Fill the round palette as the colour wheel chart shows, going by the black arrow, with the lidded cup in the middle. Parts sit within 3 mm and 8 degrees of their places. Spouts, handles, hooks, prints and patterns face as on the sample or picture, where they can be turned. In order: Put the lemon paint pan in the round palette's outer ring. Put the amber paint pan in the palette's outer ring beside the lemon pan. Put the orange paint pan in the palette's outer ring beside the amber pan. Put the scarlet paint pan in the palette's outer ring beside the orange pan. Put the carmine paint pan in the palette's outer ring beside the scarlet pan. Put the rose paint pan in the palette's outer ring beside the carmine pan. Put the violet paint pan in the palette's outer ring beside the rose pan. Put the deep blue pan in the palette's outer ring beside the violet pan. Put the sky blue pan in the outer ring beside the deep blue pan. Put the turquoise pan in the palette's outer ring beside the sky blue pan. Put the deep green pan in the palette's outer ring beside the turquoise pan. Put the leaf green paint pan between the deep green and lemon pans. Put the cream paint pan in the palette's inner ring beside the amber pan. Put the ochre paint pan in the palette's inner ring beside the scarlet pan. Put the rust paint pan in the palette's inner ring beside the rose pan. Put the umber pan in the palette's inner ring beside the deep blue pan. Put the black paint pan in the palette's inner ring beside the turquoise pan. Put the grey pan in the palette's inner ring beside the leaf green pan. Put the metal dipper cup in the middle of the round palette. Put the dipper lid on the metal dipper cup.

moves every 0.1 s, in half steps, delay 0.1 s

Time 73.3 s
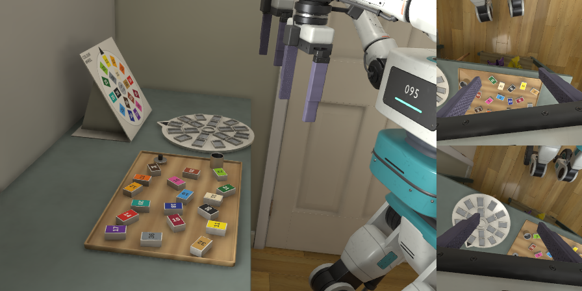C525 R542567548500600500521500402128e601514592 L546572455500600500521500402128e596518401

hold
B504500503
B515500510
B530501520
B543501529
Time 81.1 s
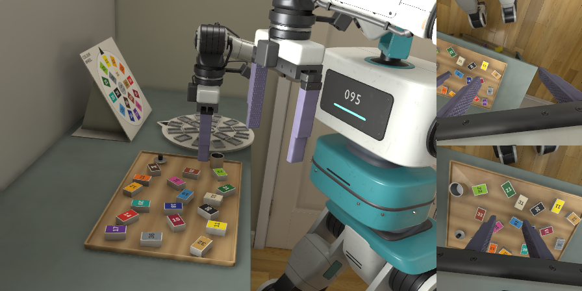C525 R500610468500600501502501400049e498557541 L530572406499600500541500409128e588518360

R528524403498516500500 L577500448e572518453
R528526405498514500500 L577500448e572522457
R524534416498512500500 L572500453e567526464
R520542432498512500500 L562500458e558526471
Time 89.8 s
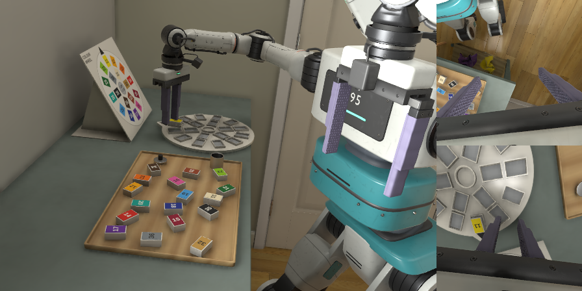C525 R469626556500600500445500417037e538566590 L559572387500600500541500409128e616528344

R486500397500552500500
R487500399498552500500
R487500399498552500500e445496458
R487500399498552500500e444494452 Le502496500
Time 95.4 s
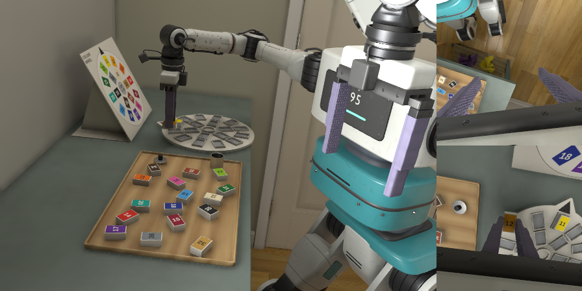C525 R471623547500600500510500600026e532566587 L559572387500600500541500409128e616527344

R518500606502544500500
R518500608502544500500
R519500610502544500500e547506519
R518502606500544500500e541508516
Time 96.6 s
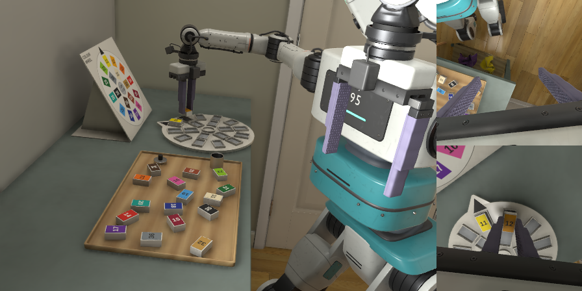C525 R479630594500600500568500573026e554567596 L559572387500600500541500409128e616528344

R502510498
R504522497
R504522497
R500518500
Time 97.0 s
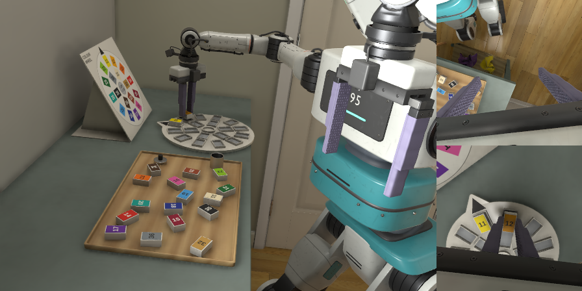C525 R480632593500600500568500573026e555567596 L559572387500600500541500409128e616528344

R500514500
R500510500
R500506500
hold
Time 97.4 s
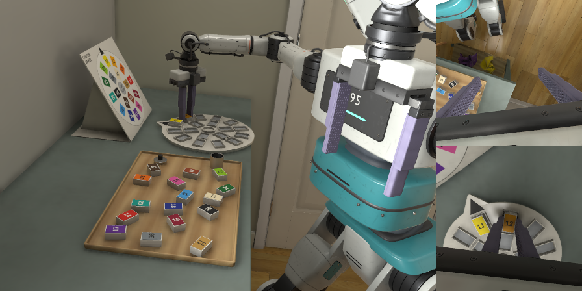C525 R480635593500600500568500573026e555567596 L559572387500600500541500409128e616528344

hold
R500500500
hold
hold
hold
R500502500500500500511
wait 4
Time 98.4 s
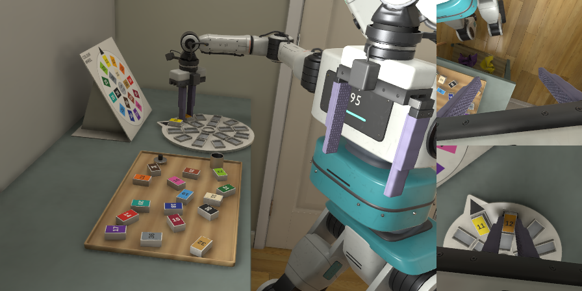C525 R480635593500600500568500573026e555567596 L559572387500600500541500409128e616528344

hold
R500498500
R499480496
R499460490
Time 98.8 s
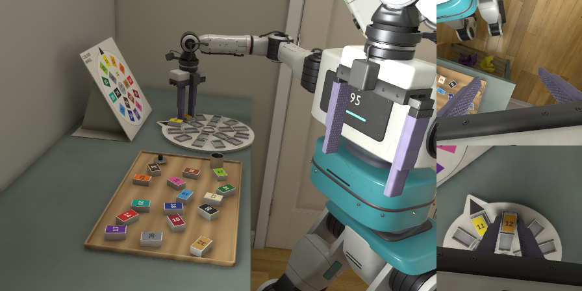C525 R480635593500600500568500573037e555567596 L559572387500600500541500409128e616528344

R495456466500496500500
R488464437500492500500
R485478413500488500500
R483492401500486500500
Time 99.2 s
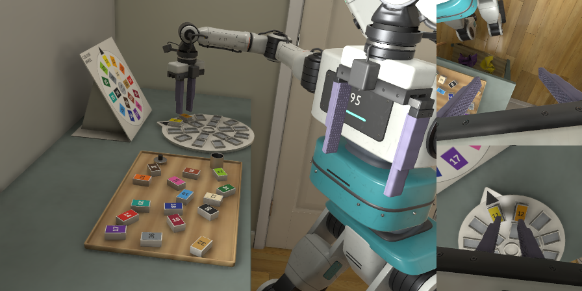C525 R478626583500600500565500576037e553566596 L559572387500600500541500409128e616528344

R483500397500484500500
R483500397500482500500
R483500397498482500500
R484500397498484500500
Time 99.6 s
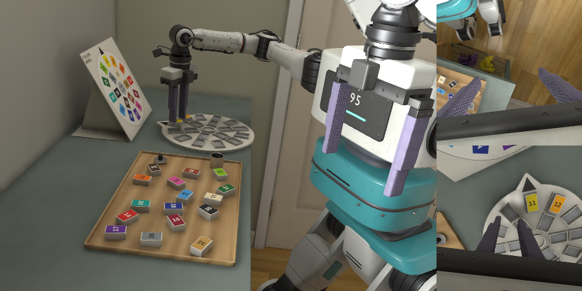C525 R474626561500600501555500584037e544566593 L559572387500600500541500409128e616528344

R484500397498484500500
R483500397500482500500
R483500397500482500500
R483500397498484500500e436496453 Le500500500
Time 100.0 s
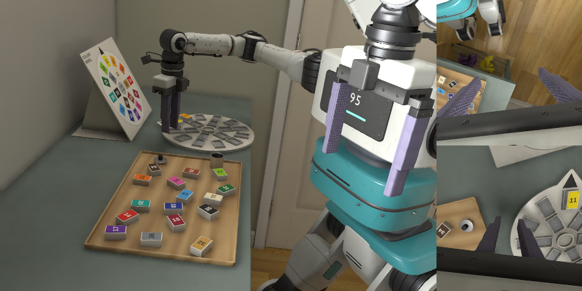C525 R471626538500600501543500590037e531567586 L559572387500600500541500409128e616528344

R483500397498484500500e438494449
R483500397500482500500e439496442
R484502397500482500500e440498436
R483500397498482500500
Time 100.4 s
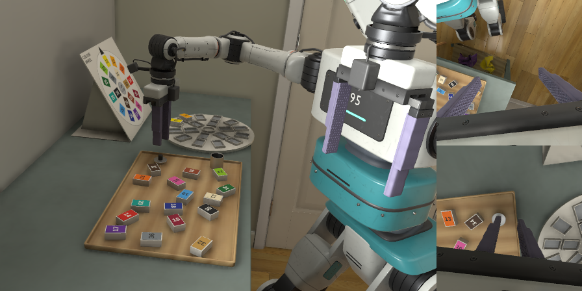C525 R467626515500600501531499595037e516566574 L559572387500600500541500409128e616528344

R483498399498484500500
R483500399498484500500
R483502403500484500500
R487504413500486502500
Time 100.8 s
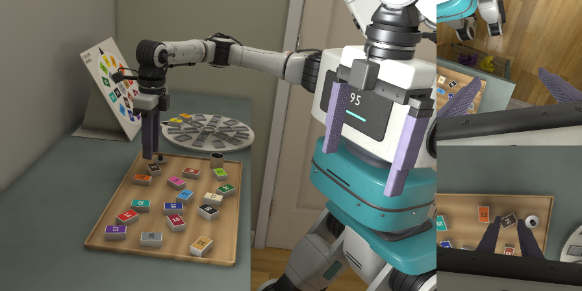C525 R463626493501600500519500598037e504566558 L559572387500600500541500409128e616528344

R490508435498492502500
R494510458498496500500
R495508479
hold
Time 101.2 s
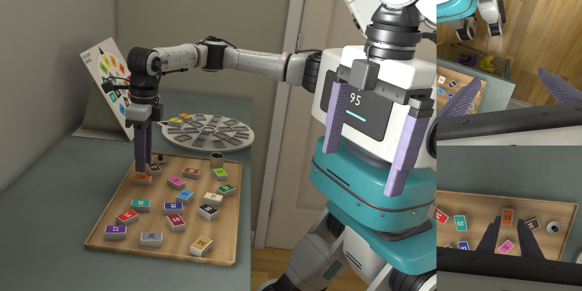C525 R461627480500600500513500599037e499567545 L559572387500600500541500409128e616528344

hold
hold
R500500500
R500502500
R502520500
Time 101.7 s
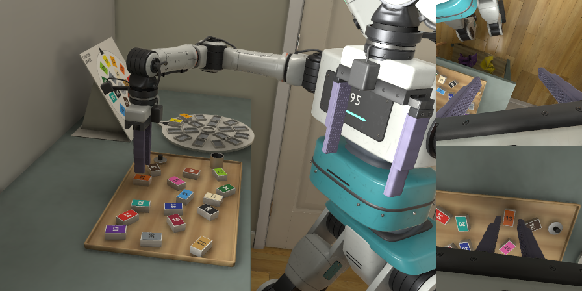C525 R461628480500600500513500599037e498567545 L559572387500600500541500409128e616528344

R502540500500498500500
R500542500
R500532500
R500516498
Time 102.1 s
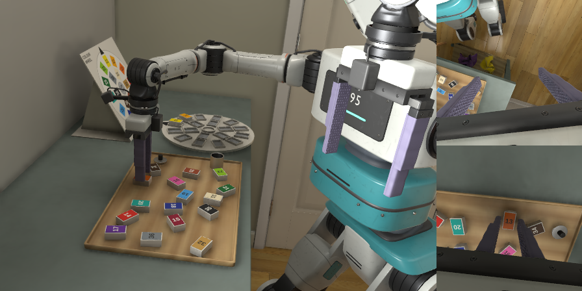C525 R461634480500600500512500599037e499570545 L559572387500600500541500409128e616528344

R500506500
hold
R500500500500500500485
hold
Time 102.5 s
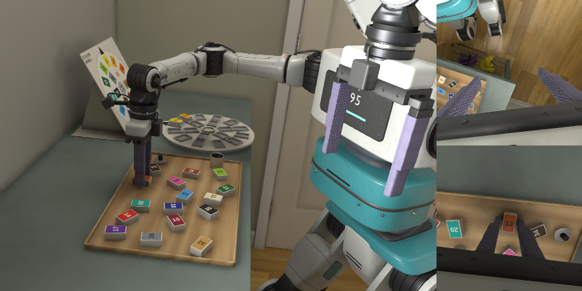C525 R461636480500600500512500599037e499570545 L559572387500600500541500409128e616528344

hold
hold
hold
R500500500500500500496
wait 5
R500474500
R501448504500502500500
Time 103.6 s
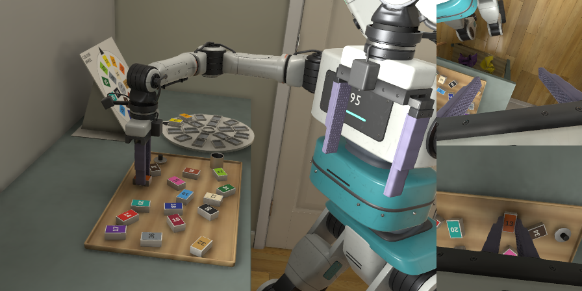C525 R461636479500600500512500599026e499570545 L559572387500600500541500409128e616528344

R506440525500508500500
R514448553500514500500
R520468580500522500500e531482570
R525486597500526500500
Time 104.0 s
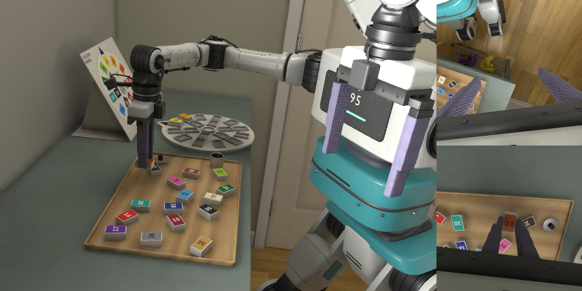C525 R463625485500600500518500598026e500566550 L559572387500600500541500409128e616528344

R528496603500528498500
R528500605502528498500
R528502605502528498500
R528500605502528500500
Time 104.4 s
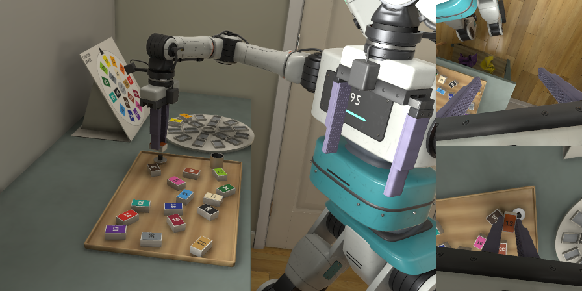C525 R468623507499600499538501593026e511565569 L559572387500600500541500409128e616528344

R526500605502530500500
R526500605500530498500
R528500603500528498500
R528500603502528500500
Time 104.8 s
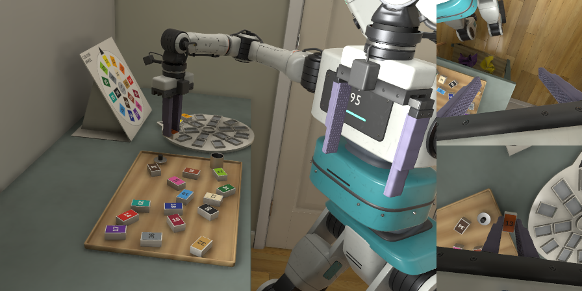C525 R474623531500600499558501582026e527566584 L559572387500600500541500409128e616528344

R526500605502528500500
R526500605500528500500
R526500605500528500500
R526500605502528500500e564506523
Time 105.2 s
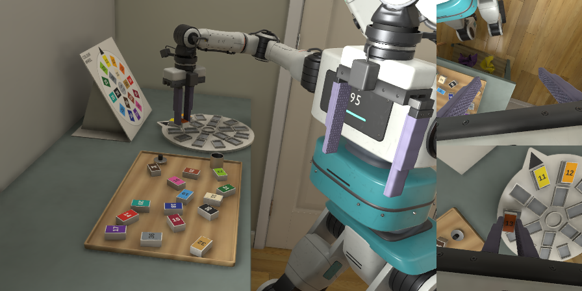C525 R480623554500600499574501567026e544566593 L559572387500600500541500409128e616528344

R528500605502528500500e559508517
R528500603502528500500e555504514
R528500603500528500500e548500509
R526502603500528500500e541502506
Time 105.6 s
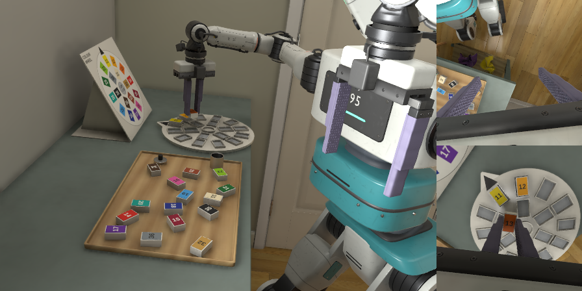C525 R486623577500600500587500550026e558567597 L559572387500600500541500409128e616528344

R524510595502526500500e533502505
R520518580502520500500e525500504
R514526553502514500500e517500504
R506528527502508500500e509500503
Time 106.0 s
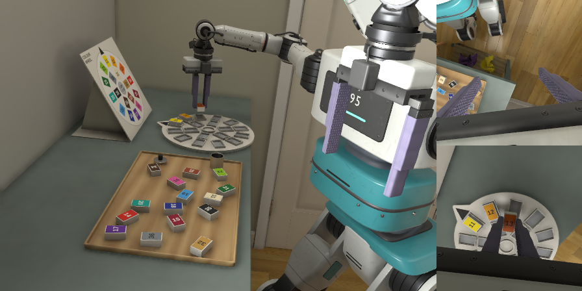C525 R492625598500600499595500533026e566567598 L559572387500600500541500409128e616528344

R502518512e504500501
R500506502e502500500
Re500500500
hold
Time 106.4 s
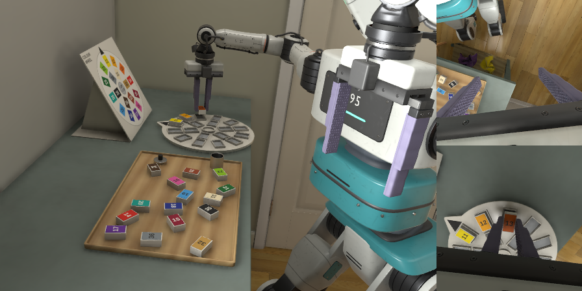C525 R493629601500600500596500529026e568567598 L559572387500600500541500409128e616528344

R500502500
R500510498
R500520498
R500522498
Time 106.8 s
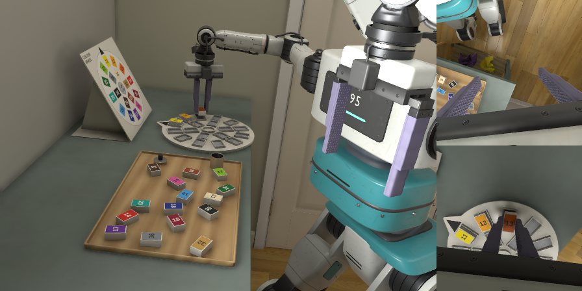C525 R493631601500600500596500529026e568567598 L559572387500600500541500409128e616528344

R498520498
R500514500
R500510500
hold
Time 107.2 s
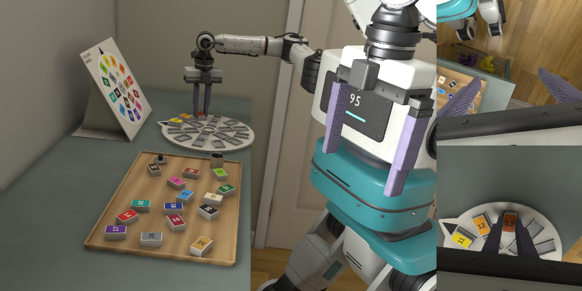C525 R492635601500600500596500529026e567567598 L559572387500600500541500409128e616528344

R500504500
hold
hold
R500500500
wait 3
R500500500500500500511
hold
hold
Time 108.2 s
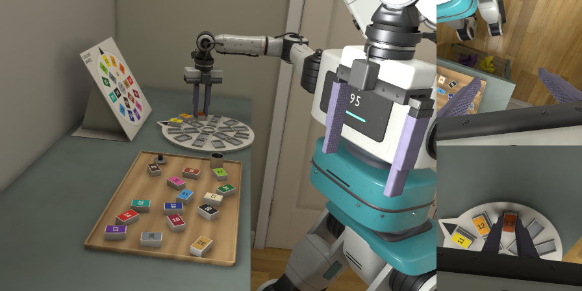C525 R492635601500600500596500529026e568567598 L559572387500600500541500409128e616528344

hold
R500492498
R499470494
R495456479500496500500
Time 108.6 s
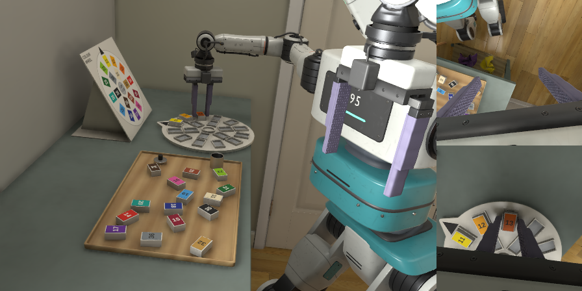C525 R493634601500600500596500529037e568567598 L559572387500600500541500409128e616528344

R490460449500486500500
R484472423500476500500
R480486406500468500500
R480496396500462498500e459504496
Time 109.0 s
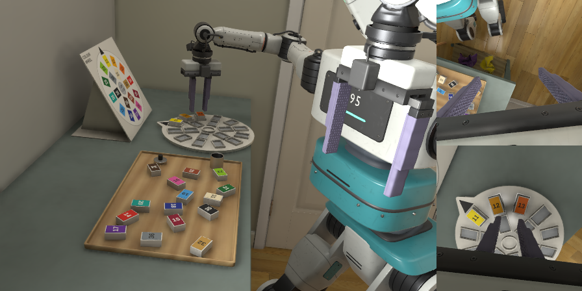C525 R490626588499600501591500542037e565566598 L559572387500600500541500409128e616528344

R480500392498458498500e450506493
R478500394498458500500e446504490
R480500394500460500500
R480500394500460500500
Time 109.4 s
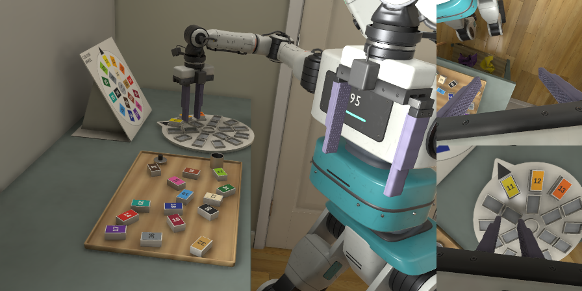C525 R485626564500600501574500568037e555567596 L559572387500600500541500409128e616528344

R478500394498458500500
R478500394498458500500
R480500394498460500500
R480500394498460500500
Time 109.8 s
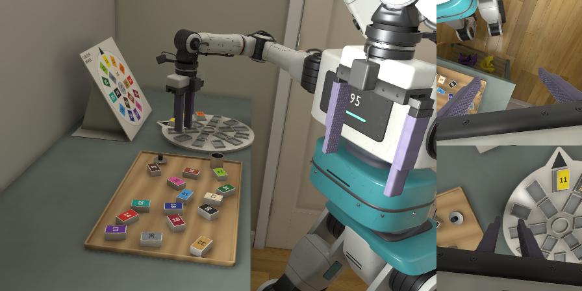C525 R481626541500600501549500587037e539567591 L559572387500600500541500409128e616528344

R478500394500460500500
R478500394500460500500
R478500394498458500500e428496438 Le502500500
R478500394498458500500
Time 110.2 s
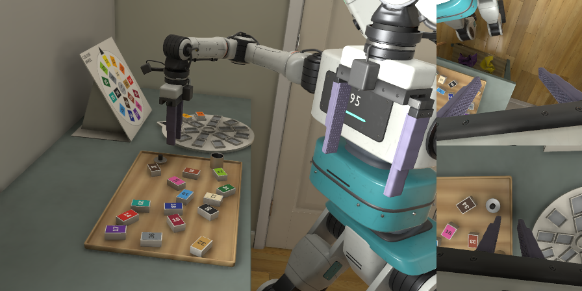C525 R476626517500600501520499598037e521567579 L559572387500600500541500409128e616528344

R480500396498460500500
R480502394498460500500
R478500394500460500500
R478500394500460500500
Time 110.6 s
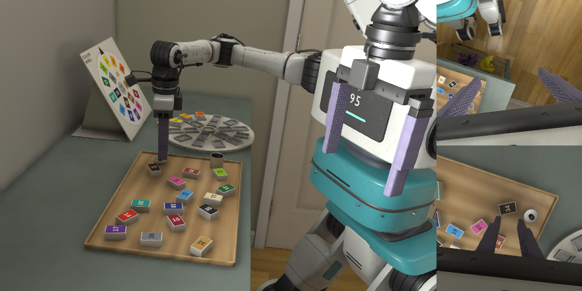C525 R471626494501600500488500599037e507567563 L559572387500600500541500409128e616528344

R478500394498460502500
R480500396498460502500
R480500396498458502500
R478500394498458500500
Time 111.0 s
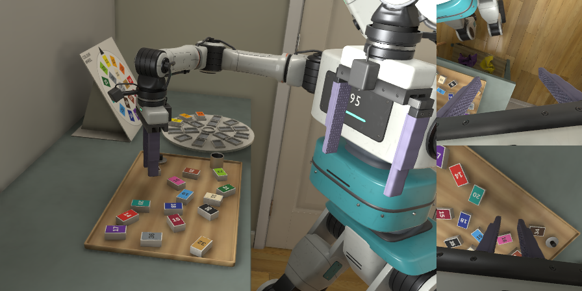C525 R467626471501600501458500591037e497567541 L559572387500600500541500409128e616528344

R478500394498460500500
R479500398498462502500
R480502406498466502500
R484504421498474502500
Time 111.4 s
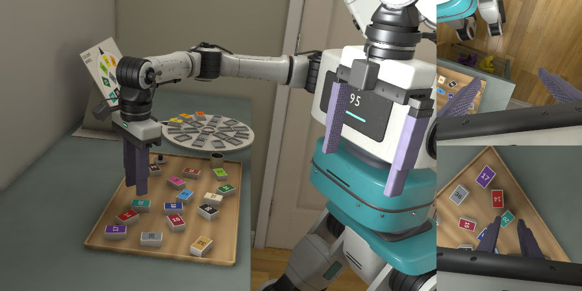C525 R462626448501600500433500574037e495566517 L559572387500600500541500409128e616528344

R487508443498484502500
R491510465498492502500
R496506486500496502500
R498502498
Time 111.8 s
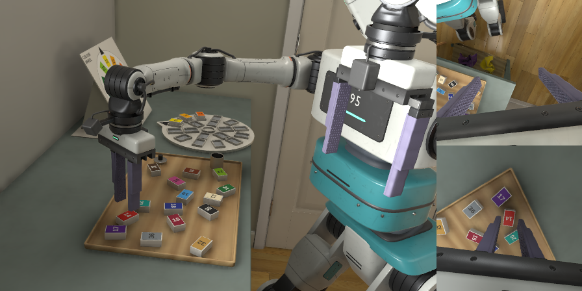C525 R460628437500600500425500566037e497566502 L559572387500600500541500409128e616528344

hold
hold
R502522502
R502544502
R502544502
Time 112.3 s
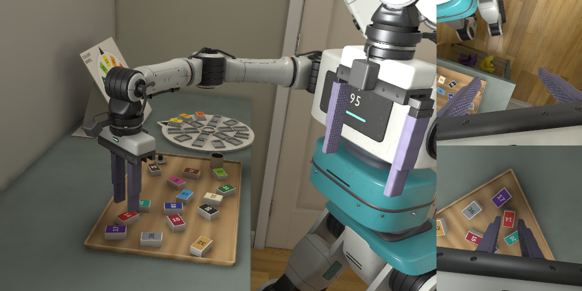C525 R460629437500600500425500566037e497567502 L559572387500600500541500409128e616528344

R500528502
R500514500
hold
hold
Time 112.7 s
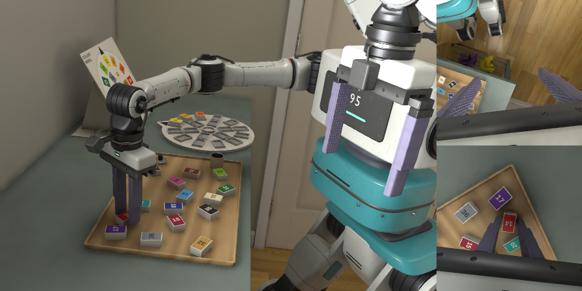C525 R460636437500600500425500566037e497570503 L559572387500600500541500409128e616528344

R500500500500500500485
hold
hold
hold
hold
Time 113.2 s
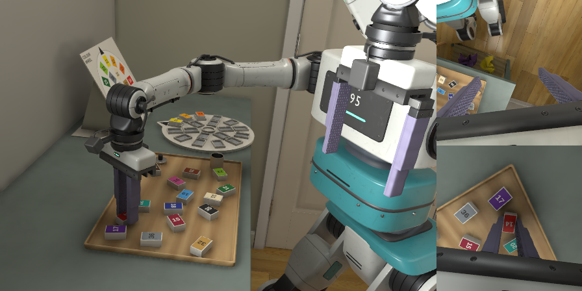C525 R460636437500600500425500566026e497570503 L559572387500600500541500409128e616528344

hold
R500474500500500500496
R503450504
R508440525498498500500
R514448551500496500500
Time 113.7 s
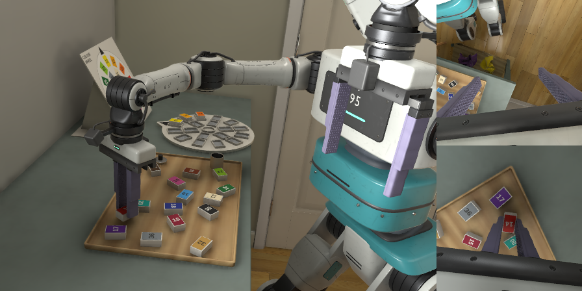C525 R460631437500600500425500566026e497568503 L559572387500600500541500409128e616528344

R522466578500494498500
R528486595500492498500
R530498603500490498500e503498611
R530500605502490498500
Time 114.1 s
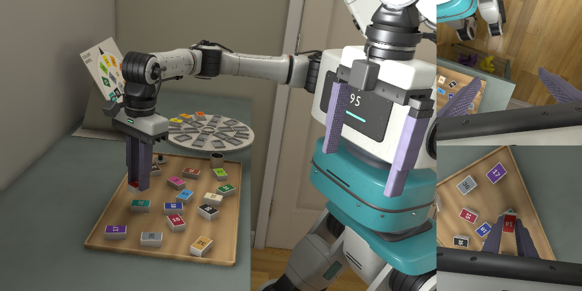C525 R465623453499600499422500562026e495565522 L559572387500600500541500409128e616528344

R530500603502492498500
R530502603502492498500
R530502605502490498500
R532500604502492498500
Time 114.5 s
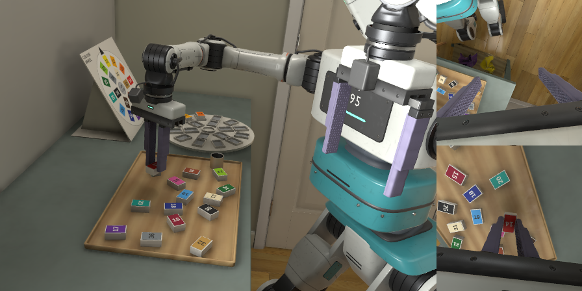C525 R471623475499600499418500557026e499565545 L559572387500600500541500409128e616528344

R532500602502492498500
R530502603502490498500
R528502603502490498500
R530500603500492500500
